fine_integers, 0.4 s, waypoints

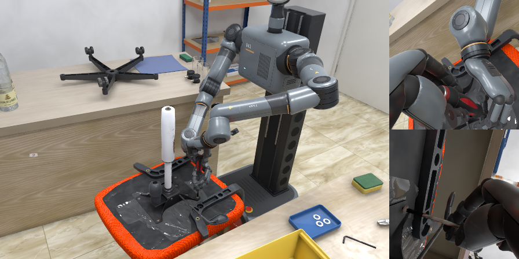R 565 219 694, 68 52 -51, -61 79 0, 0, tips 16 44 123, 24 52 125, 6 51 124, -12 46 120. L 558 217 827, -1 0 -100, -20 98 0, 20, tips 18 -27 123, 25 -65 125, 6 -61 124, -14 -43 57. Camera 1091 1026 1584, -45 -71 -54, -86 51 3
56496,21904,69402,-6810,20167,3913,0,1589,4364,12274,2386,5161,12517,560,5059,12427,-1245,4564,12038,55830,21692,82736,3112,-31200,35,1991,1849,-2677,12342,2512,-6495,12535,560,-6141,12397,-1354,-4265,5652

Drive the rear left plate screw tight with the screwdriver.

56509,21819,69324,-6821,20182,3919,0,1810,5632,11805,2285,3942,12016,560,4634,12221,-1256,4587,12036,56053,21941,82613,-10444,-29430,350,532,1549,-5956,11051,2308,-4440,11811,560,-4919,11793,-1347,-4293,5659
